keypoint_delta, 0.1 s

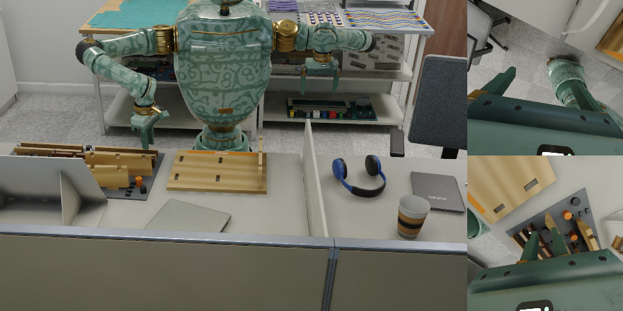R -281 865 1486, 0 100 1, -36 1 -93, 26. L 324 773 1733, 0 100 0, -99 0 -13, 110. Base. Camera 1007, 1 52 85, 100 -1 0

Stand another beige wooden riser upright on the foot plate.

R452498500492501502506501498 L500500500500500500500500500 B500500500
